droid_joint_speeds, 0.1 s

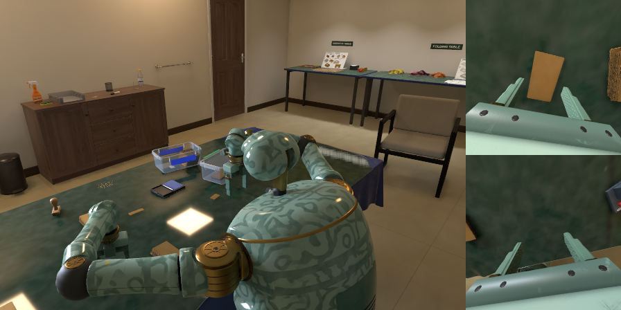R joints 123 40 -86 106 -119 123 20, 521 -170 182, 0 0 -100, 7 -100 0, 80. L joints 107 58 -91 96 123 -106 48, 571 341 51, 0 0 -100, -39 -92 0, 75. Torso joints 150. Base. Camera -340 601 800, 70 -61 -38, -66 -75 -1

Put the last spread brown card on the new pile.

[0.00, -0.01, 0.00, -0.02, 0.00, 0.00, 0.00, 0.27, -0.33, -0.03, 0.01, -0.05, -0.36, 0.34, -0.17, 0.32, 0.000, 0.000, 0.000, 0.00]
